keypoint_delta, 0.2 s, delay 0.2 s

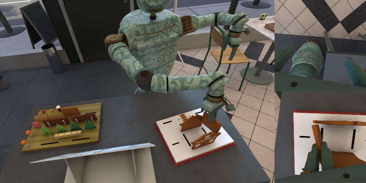R 315 632 451, 11 98 -17, -84 0 -54, 7. L 550 563 913, 0 100 0, -4 0 -100, 110. Base. Camera 763, -5 69 73, 100 7 0

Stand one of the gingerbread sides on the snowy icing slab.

R503523502500500494488500498 L500500500 B500500500
